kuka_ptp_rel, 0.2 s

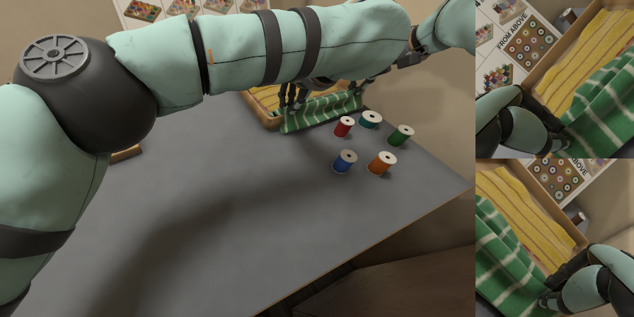R joints 105 77 -66 79 113 -72 25, 718 -295 51, 0 -1 -100, 92 40 0, 1, tips 12 31 106, 18 44 106, 4 44 106. L joints 133 12 -83 57 108 -114 133, 643 -120 50, 0 0 -100, -92 -40 0, 0, tips 12 -32 105, 16 -43 106, 3 -44 107. Torso joints 52. Base. Head 0 28. Camera 304 -1 314, 60 0 -80, 0 -100 0

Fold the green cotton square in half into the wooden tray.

R: GRIP(0.0)
R: SET_middle({middle_x -0.4, middle_y -1.1, middle_z -0.1})
L: PTP_REL {A1 0.00, A2 -0.03, A3 0.00, A4 -0.06, A5 -0.01, A6 0.00, A7 -0.03}
L: GRIP(0.5)
L: SET_thumb({thumb_x 0.1, thumb_y 2.0, thumb_z 0.9})
L: SET_index({index_x 0.2, index_y -1.4, index_z 0.4})
